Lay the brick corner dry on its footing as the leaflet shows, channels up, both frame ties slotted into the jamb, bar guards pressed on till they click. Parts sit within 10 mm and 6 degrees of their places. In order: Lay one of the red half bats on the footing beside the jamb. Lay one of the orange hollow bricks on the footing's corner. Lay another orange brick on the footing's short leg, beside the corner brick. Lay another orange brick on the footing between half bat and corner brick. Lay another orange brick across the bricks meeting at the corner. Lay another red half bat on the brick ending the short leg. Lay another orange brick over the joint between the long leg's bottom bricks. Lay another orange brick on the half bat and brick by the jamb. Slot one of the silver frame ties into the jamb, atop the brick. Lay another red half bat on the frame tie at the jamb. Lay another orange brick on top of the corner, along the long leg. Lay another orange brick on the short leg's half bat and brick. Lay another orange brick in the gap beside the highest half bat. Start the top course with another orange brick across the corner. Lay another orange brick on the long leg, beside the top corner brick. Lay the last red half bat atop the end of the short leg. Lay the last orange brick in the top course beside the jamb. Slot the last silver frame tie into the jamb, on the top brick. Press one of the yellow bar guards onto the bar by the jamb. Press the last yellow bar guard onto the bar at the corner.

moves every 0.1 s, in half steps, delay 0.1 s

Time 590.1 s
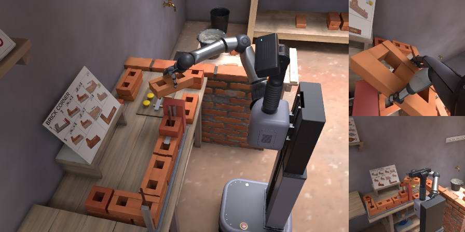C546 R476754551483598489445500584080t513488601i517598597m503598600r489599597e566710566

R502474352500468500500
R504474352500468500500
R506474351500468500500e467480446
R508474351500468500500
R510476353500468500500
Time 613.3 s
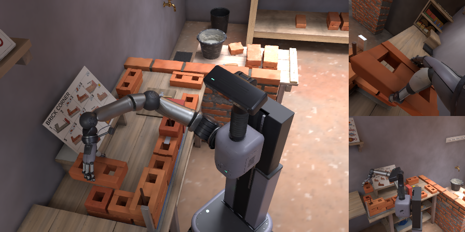C546 R407752420521598494473500404080t512489602i518599598m503598600r489599596e457728491

hold
hold
Ri500487505m501489502r500497502
hold
hold
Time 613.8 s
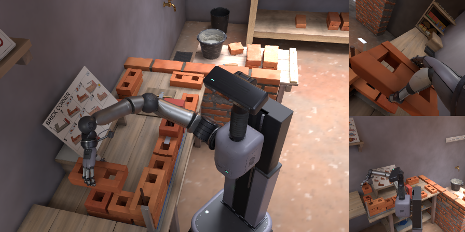C546 R407752418521598495475500403080t512489602i518599598m503598600r489599596e456728490

R506508496496498502500t500528504r500495502
R506532492494496502500
R506572494494496502500
R506600496
R506622500
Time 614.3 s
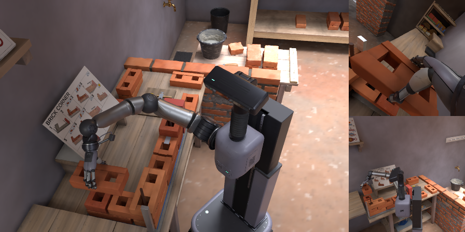C546 R407760417521598493477498403080t513488602i517599598m503598600r489599597e455732493

R506628502
R506616502
R506596500
R504572500
R506552500
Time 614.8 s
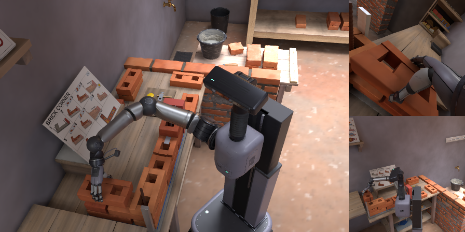C546 R407785416521598492477497403080t513488601i517599598m503598600r489599597e454740496

R504534502
R504520502
R504506502
hold
hold
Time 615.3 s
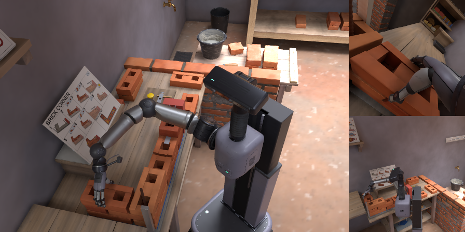C546 R407793416520598492477497403080t512488601i518599598m503598600r489599597e453742496

hold
R504502500t499515503i500494502m501495501r500498501
Rt500499500i500500501m500499500r500499500
Rt499499499i500501499m500502499r500501499
Rt500498499i500502498m500503498r500503498
R504500502t501497499i500503497m500504497r500504497
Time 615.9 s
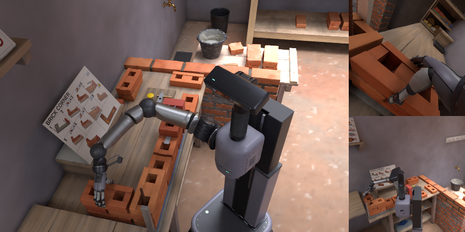C546 R408793416520598492477497403080t512486600i517601597m503600599r489600595e453742495

Rt501492496i500508494m500507495r500508495
Rt499490493m500506495r500506496
Rt499490494i500502499
Rt500494496i500499501m501502499
Rt501496497i500499501
R502492500t501498498
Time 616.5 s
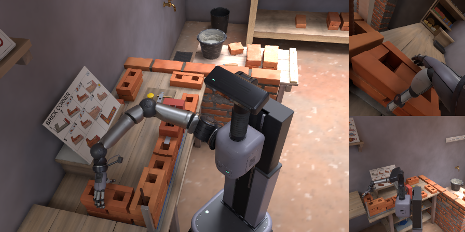C546 R408793417520598492477497403080t512473593i517607592m503608594r489608590e453742496

R502478500
R502460500e502496504
R502442500
R502436500
R502442500
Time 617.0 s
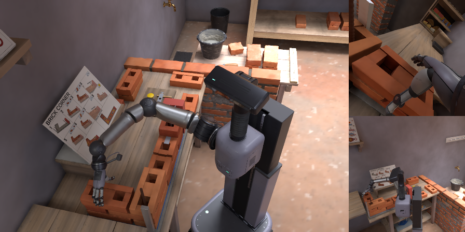C546 R408786417520598492477497403080t513472592i517607592m504608594r489608590e454740496

R504458498
R502474498
hold
hold
hold
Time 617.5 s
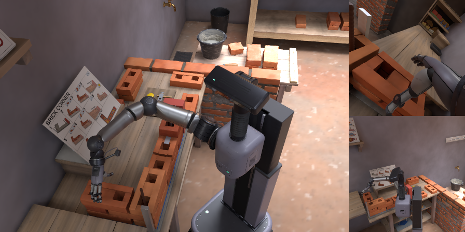C546 R408781417520598492477497403080t513472592i517607592m504608594r489608590e454739496

hold
B498499500
B493495498
B484489494
B475483491
B466477489
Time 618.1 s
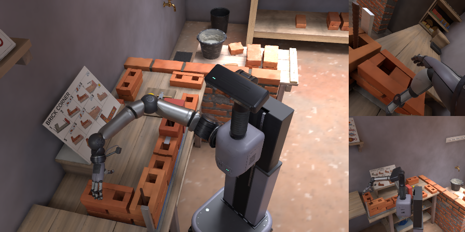C546 R409781425520598492475497403080t513472592i517607592m504608594r489608590e456739504

B459472486
B453468484
B449466482
B445463481
B442461480
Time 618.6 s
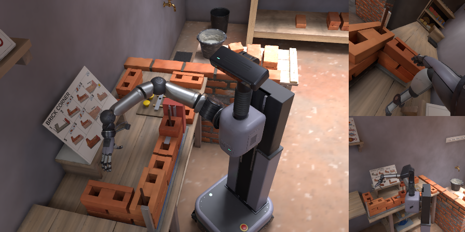C546 R415781462520598491470497405080t513472592i517607592m504608594r489608590e467739538

B440460479
B440460479
B442461480
B445463481
B449466483
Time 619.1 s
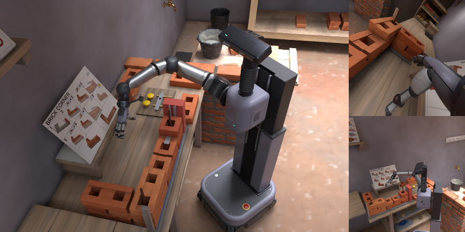C546 R426781508519598489463497407080t513472592i517607592m504608594r489608590e483739579

B454470484
B461474486
B468478489
B476483492
B485490495
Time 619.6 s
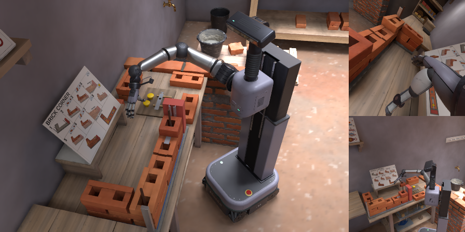C546 R434780536518598488459497409080t513472592i517607592m504608594r489608590e495738605

hold
hold
hold
hold
hold
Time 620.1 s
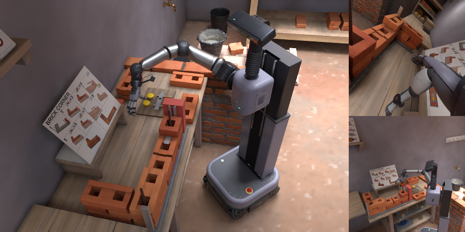C546 R435781537518598489459497409080t513472592i517607592m504608594r489608590e495738606

hold
hold
hold
R497502516502508502500
R490504539504516502500
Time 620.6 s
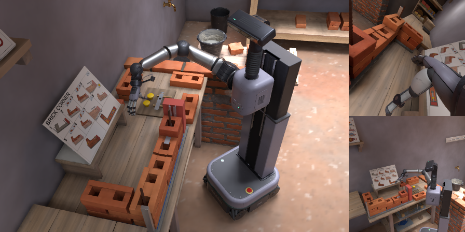C546 R435781538518598489458497409080t513472592i517607592m504608594r489608590e496739607

R482508569508528504500
R475510591512538503500
R472514604514544505500
R470514610514546505500
R468516612514548507500
